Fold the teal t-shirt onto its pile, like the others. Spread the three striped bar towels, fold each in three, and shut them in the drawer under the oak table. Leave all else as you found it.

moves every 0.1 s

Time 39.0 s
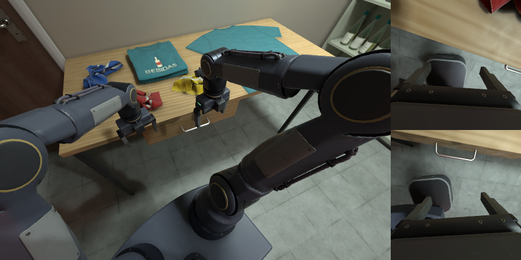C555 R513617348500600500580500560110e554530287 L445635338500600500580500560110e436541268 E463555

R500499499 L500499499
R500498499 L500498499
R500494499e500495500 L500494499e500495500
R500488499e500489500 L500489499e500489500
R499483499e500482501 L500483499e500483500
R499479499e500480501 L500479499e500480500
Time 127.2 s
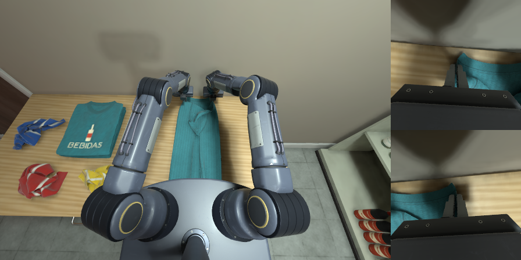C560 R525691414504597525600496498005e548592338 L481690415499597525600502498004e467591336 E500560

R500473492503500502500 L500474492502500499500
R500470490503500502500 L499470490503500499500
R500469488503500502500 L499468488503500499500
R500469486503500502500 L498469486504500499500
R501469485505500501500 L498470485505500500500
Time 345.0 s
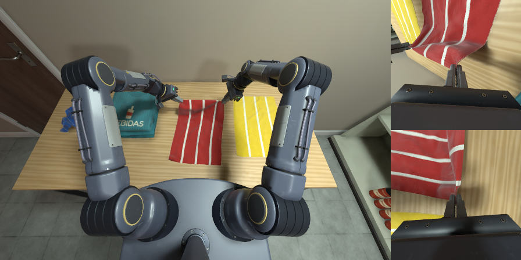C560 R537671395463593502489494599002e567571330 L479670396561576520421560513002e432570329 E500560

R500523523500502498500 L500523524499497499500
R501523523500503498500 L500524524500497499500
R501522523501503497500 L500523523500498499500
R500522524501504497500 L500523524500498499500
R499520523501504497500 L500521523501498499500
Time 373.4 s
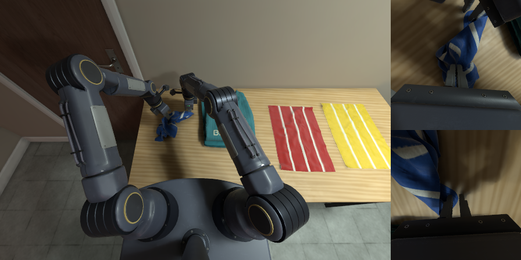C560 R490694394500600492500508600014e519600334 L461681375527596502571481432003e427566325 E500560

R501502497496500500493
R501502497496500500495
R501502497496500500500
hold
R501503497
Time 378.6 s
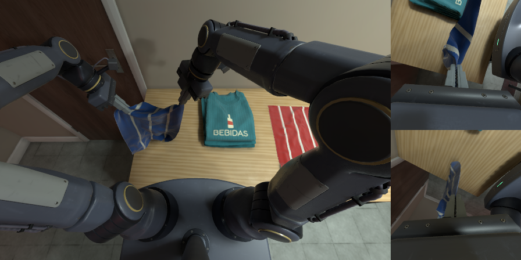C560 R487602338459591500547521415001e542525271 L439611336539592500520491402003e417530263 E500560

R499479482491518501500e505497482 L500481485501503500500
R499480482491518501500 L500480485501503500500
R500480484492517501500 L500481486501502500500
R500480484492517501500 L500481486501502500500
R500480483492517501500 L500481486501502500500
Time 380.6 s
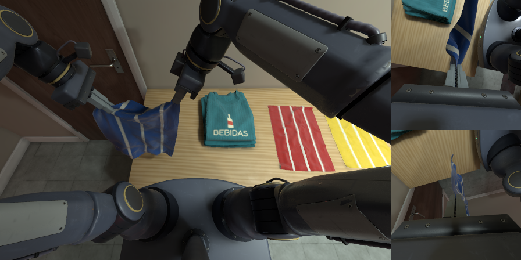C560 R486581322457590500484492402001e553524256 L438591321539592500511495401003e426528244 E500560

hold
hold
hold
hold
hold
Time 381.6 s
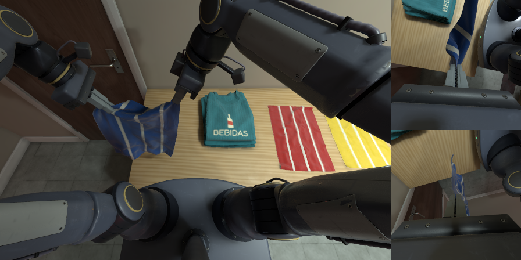C560 R486581322457590500484492402001e553524256 L438591321539592500511495401003e426528244 E500560

hold
hold
R502501496 L502501497500499500500
R504502494 L503502495500498501500
R507503491500501500500 L504503491499497501500
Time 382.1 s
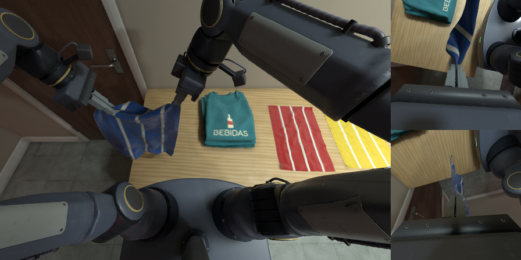C560 R487582320457590500484492402001e555524255 L439591320538592501513495401003e426528243 E500560

R508504489 L505505488499497501500
R509505487499501500500 L506506487499497501500
R510506486499501500500 L506506486498496502500
R511507485499502500500 L506506486498496502500
R511506485 L506507485498496502500
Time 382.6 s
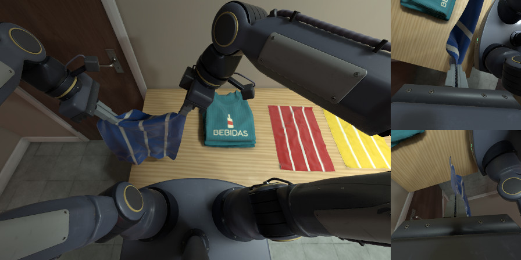C560 R491585314457590500482491402001e566525254 L441595314536593500520493402003e429528238 E500560

R510506486499502500500 L506507486498496501500
R509505488 L505506488499496501500
R507504491 L503504491499497501500
R505502493 L503502493
L502501496
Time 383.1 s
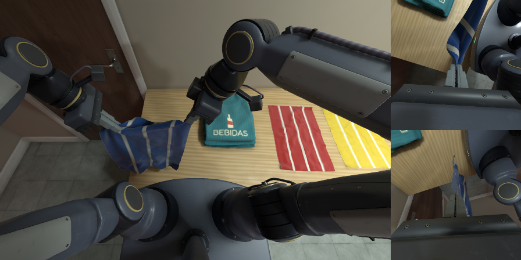C560 R495587309456590500480490402001e577529256 L443597309535594500525491404003e432529233 E500560

R501500498
hold
hold
hold
hold
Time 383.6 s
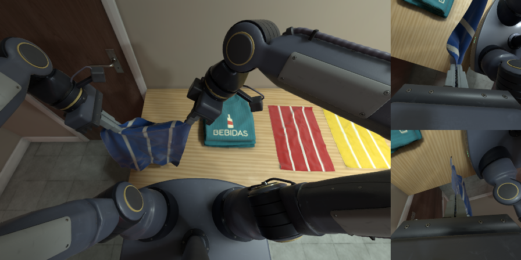C560 R495587309457590500480490402001e578529257 L443597309535594500525491404003e432529233 E500560

hold
hold
hold
hold
hold
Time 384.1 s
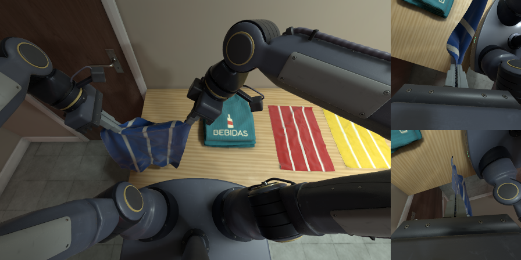C560 R495587309457590500480490402001e578529257 L443597309535594500525491404003e432529233 E500560

hold
hold
hold
hold
hold
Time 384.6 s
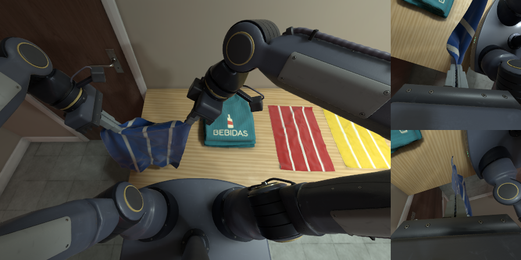C560 R495587309457590500480490402001e578529257 L443597309535594500525491404003e432529233 E500560

hold
hold
hold
hold
hold
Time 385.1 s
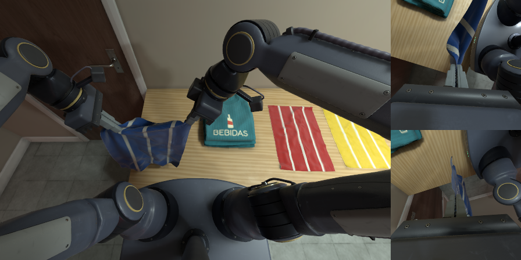C560 R495587309457590500480490402001e578529257 L443597309535594500525491404003e432529233 E500560

hold
hold
hold
hold
hold
hold
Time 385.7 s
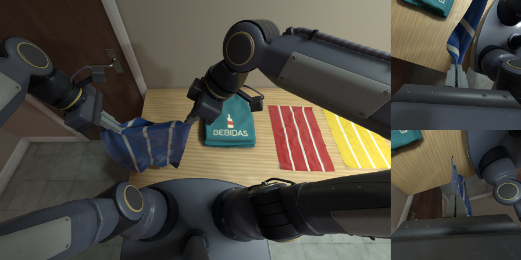C560 R495587309457590500480490402001e578529257 L443597309535594500525491404003e432529233 E500560

L501501499500499501500
L501503499
L502505499500500501500
R501499499 L503507499
R502499499 L505508499500500501500
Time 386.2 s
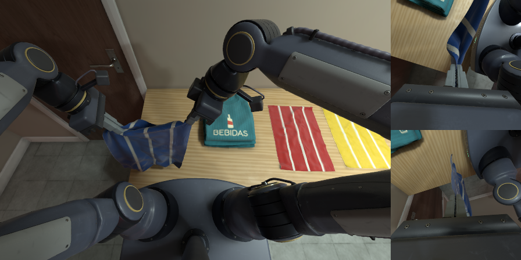C560 R495587309457590500480490402001e578529257 L444600309533594500526491404003e432529233 E500560

L505509499500500502500
R502499500 L505509500
R502499500 L504509500500500502500
L504508499
R502499499 L504507499500500502500
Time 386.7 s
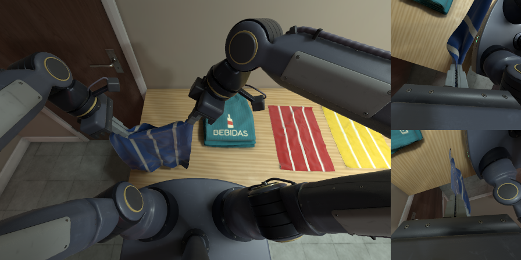C560 R496587309457590500480490402001e579529257 L446605309531595500526492404003e431529233 E500560

L503506499
R501500499 L502505500
R500505501 L501507501
R500511503 L501511502
R500518506500501500500 L500517505
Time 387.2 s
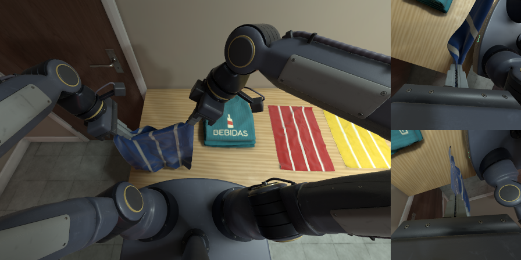C560 R496590310457590500480490402001e578529257 L447609310530595500526492404003e430529235 E500560

R500522509 L500522509
R500525513e469491493 L500525513501500501500
R500525517499501500500 L500525517502499501500
R501524520499502500500 L500524521503499501500
R501523524499503500500 L500523524503499501500
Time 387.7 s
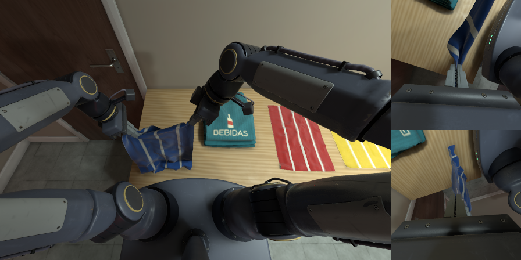C560 R496602318457590500478489403001e562525255 L447622318529596502527494404003e424528247 E500560

R501522525 L500522525503498501500
R500522526499502500500 L500522525503498501500
R500522525500503500500 L500522525504498502500
R501523524501503499500 L501522524505498502500
R501522523502502499500 L501522523505498502500
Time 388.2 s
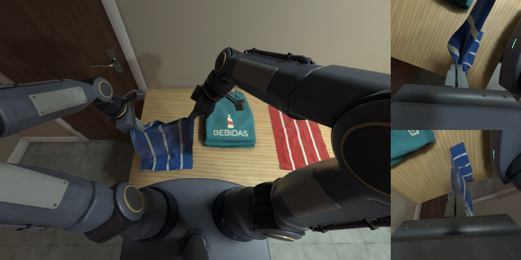C560 R496614331457591501474489404001e544524264 L447634331526596509530501405003e416530264 E500560

R501522524501502499500 L500522523506498502500
R501523524501503499500 L500523524506498503500
R501523523501503499500 L500523523506497503500
R501523523502502499500 L501522523506497502500
R501522523502502499500 L501521522506497502500
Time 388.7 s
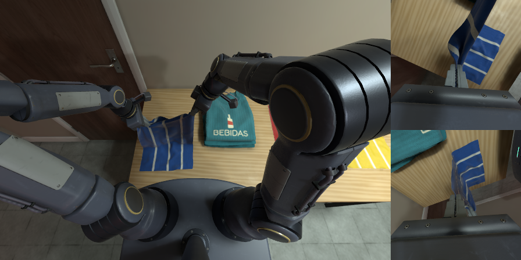C560 R496626344459591504470491405001e533528277 L447646344522596519534511407003e412535279 E500560

R501522524502502499500 L500521522506498502500
R501522524501502499500 L500521522506498503500
R501523523501503499500 L500520521505498503500
R501523523501503499500 L501519521505498502500
R501522523502502499500 L500518520506497502500
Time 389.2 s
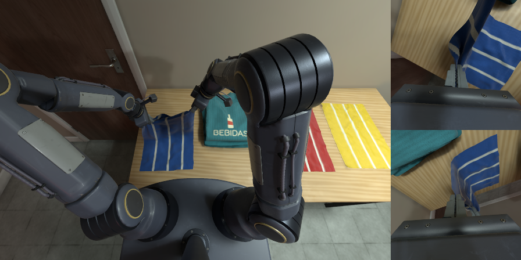C560 R496639357462592507466493406001e526535290 L447657355518594528537520409003e414540293 E500560

R501523524502502498500 L500518520506497502500
R500522523502503499500e486518523 L500515519506498503500
R501523523502503499500 L500515518505498503500
R501523523502503499500 L500513516505498502500
R501523523502503498500 L500513516504497502500
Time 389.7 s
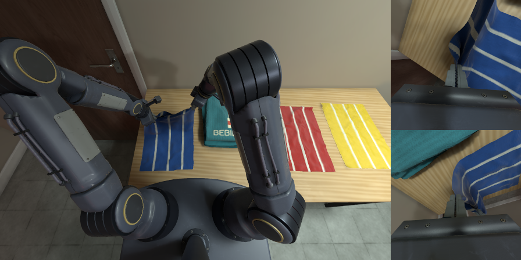C560 R496651369464593512462497408001e519544302 L447665365513592537539530413003e423544304 E500560

R501523523502503498500 L500512515504497503500
R501523523502504498500 L501512515504498503500
R501522523502504498500 L501511514505498502500
R500522523502504498500 L500511514505498502500
R500523523503503499500 L500509514505498502500
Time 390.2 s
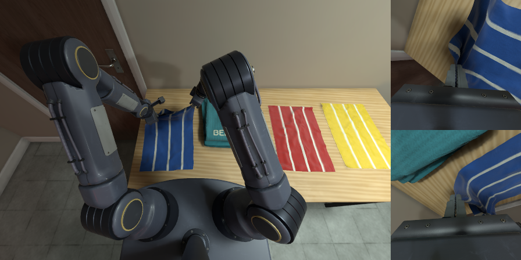C560 R496663382469594516456501410001e515555312 L447672373508589544541538417003e437548314 E500560

R501523524503503499500 L500508514504498503500
R501522524503503498500 L500508514504497502500
R501522524503503498500 L500508515504498502500
R500521524503503498500 L500507515504498501500
R501521525503503498500 L500506515504498501500
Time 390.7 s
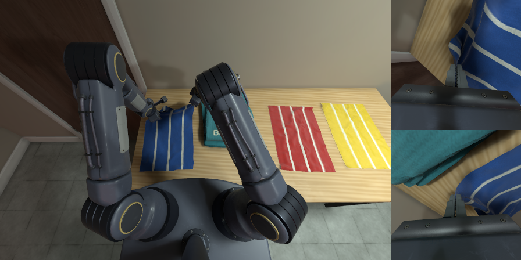C560 R496675395473594522452507412001e512568320 L447676381504586550543544421003e448553320 E500560

R500521525504503498500 L500506515504497501500e520513510
R501521525504503498500 L500505515504497501500e519513509
R501519523503502498500 L500504514504498501500e516512508
R501516521503502498500 L500503511504499501500
R500512516503502498500 L500502509503499501500
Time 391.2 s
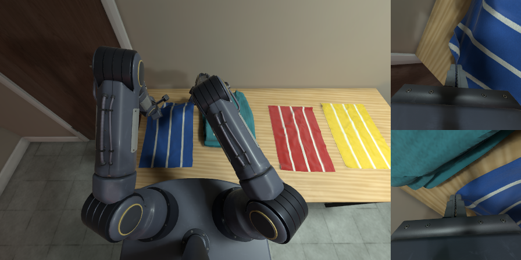C560 R496685407477593528449513415001e510583326 L446679388501583556545550426003e456559324 E500560

R500509511 L500501506
R500504506 L500500503501499500500
hold
R501499499
hold
hold
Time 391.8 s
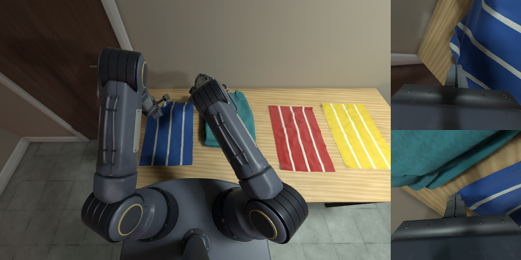C560 R496687409478593529449514415001e510587328 L446680390500582557546550427003e458560324 E500560

L500499499
R501501500 L500500500502500501500
R501504501 L500503502506499502500
R501507502 L500505503509499503500
R501508503 L499504504511499504500
R501506502501500500524 L498502503509499503540
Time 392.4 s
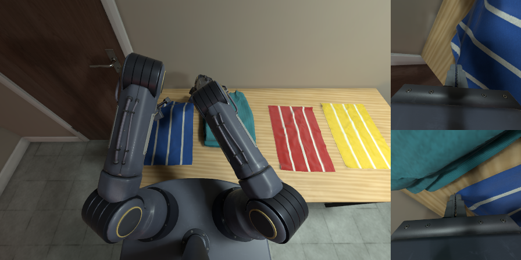C560 R496690410478593529448514415001e511590329 L446681391497576565545559433003e470566326 E500560

L499500502505499502540
R501499499 L500497501502500501540
R501498499500501500500 L500495500501500500540
R501497499 L500495499500500500540
R501497500 L500495499500500500540
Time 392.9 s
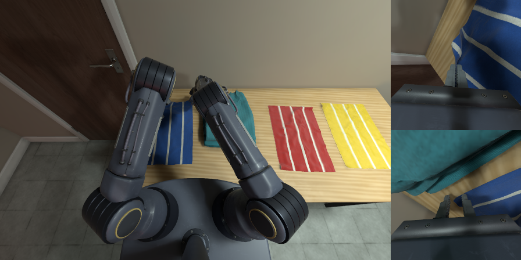C560 R496691411478593529448514416025e511591329 L445681392495573568544563436003e473568326 E500560

R501497500 L500495499500500500540
R501498499 L500495499500500500540
R501497499 L500495499500500500540
R501497499 L500495499500500500526
R501493498500499499500 L500492497499500500500
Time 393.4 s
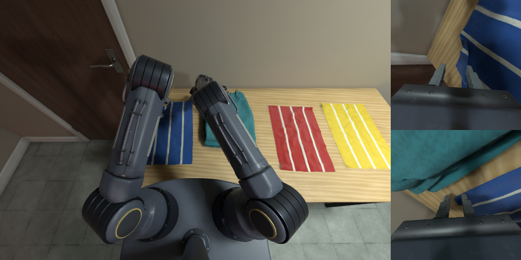C560 R496689411478593529448514416025e511590329 L445679392496573568544563436050e472566325 E500560

R501486496500497499500 L500487495497501500500
R501475494501494498503 L500479492494503501500
R502465491501492497500e497475490 L498471488491504501500
R502461489501490496505e496473488 L497468485489505500495
R503462487500488495500 L496470483488506500500
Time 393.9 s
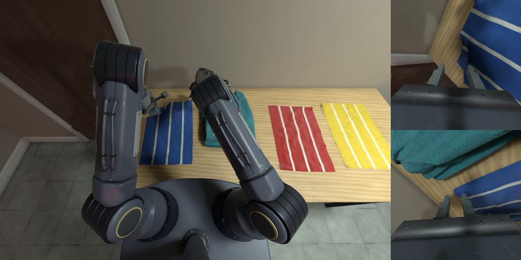C560 R497677408479594528458517411030e510579325 L445668387498581559540555427050e458551317 E500560

R504467485500486495500 L494475483489506501494
R505472483499484495500 L494480484491505502500
R506477481499482495500 L494485484492504501500
R507478480499481494500 L494487484492504501500
R506480479499482495503 L493488483492504501500
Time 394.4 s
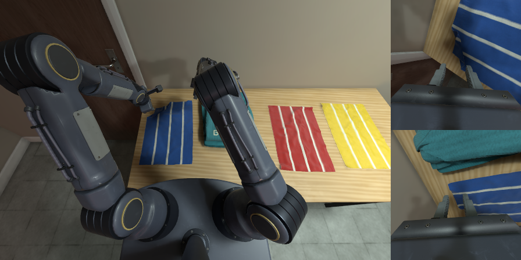C560 R500663400481596522488519403030e512566319 L441658379501589545532542415044e431543306 E500560

R506481479499482495500 L493489483492504501500
R508482477498482495500 L492489483492504501497
R509483476498482494500 L492490484492504501500
R510484475499482494500 L491492484493504501500
R510486475499482495500 L490493484493504501500
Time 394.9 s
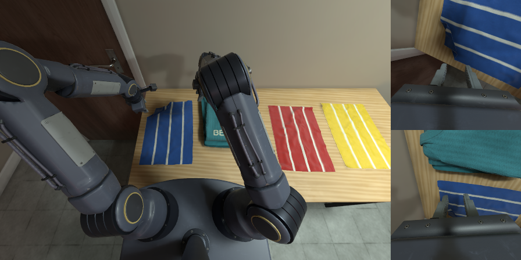C560 R503654388485598514521517404033e514556312 L437653372502595532525531408041e420542299 E500560

R510487474499482495500 L490493484493504502500
R511489473499482495500e503484485 L489493484492504502500
R512490471499482495500 L489495484492504502497
R513491470498482494500 L487496484492504501500
R512493471498483495503 L488496484493504501500
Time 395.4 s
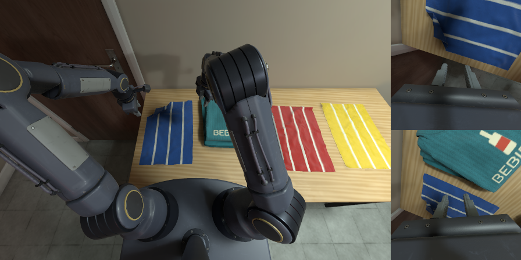C560 R509648375490599508552512415033e517547304 L430650364501598519517518403038e416541295 E500560

R511496472499484495500 L489497485494504501500
R511497476499487496500 L491498488495503501500
R508498481499490497500 L492499491496502501500
R506499488499494498500 L495499494497501501500
R503500494500497499500
